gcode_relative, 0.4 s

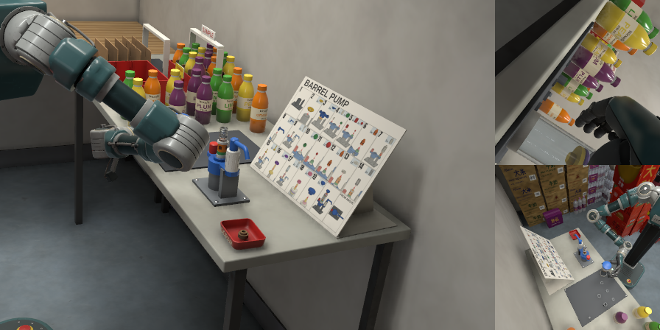R 480 -90 78, 87 -49 -8, 49 87 -1, 78, tips 15 0 124, 21 93 126, 4 93 125, -12 94 122, -27 93 108. Base. Camera -603 -1378 763, 67 62 -40, 71 -70 11

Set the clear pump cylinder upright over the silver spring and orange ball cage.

G91 G1 X-4.3 Y2.3 Z12.8 A10.7 B18.8 C1.8 S78.8
